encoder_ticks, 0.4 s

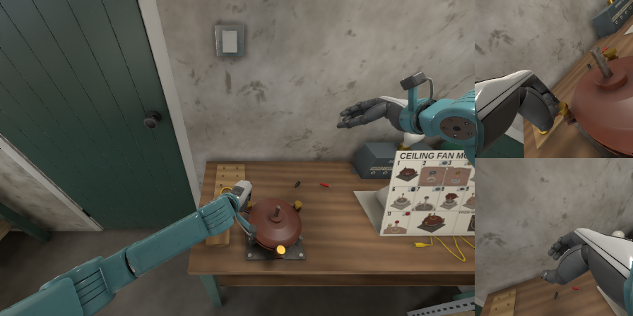R joints 43 57 -18 119 49 -70 91, 554 -283 380, 44 63 -64, 82 -58 0, 34, tips 15 22 124, 24 72 126, 7 71 125. L joints 35 15 -61 100 -5 -58 53, 495 -34 100, 28 -20 -94, -89 31 -33, 0, tips 21 -44 80, 17 -49 125, 6 -44 74. Torso joints 350. Base. Head 0 43. Camera 138 1 631, 73 0 -68, 0 -100 0
2533,2702,1846,3407,2606,1255,3082,34,15,22,124,24,72,126,7,71,125,2451,2214,1349,3187,1992,1383,2652,0,21,-44,80,17,-49,125,6,-44,74,350,0,0,2048,2047,2537

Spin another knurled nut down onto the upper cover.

2534,2702,1846,3408,2606,1254,3083,34,15,22,125,24,72,126,7,71,125,2418,2215,1340,3233,1958,1353,2661,0,22,-44,80,17,-49,125,6,-43,74,350,0,0,2047,2046,2536
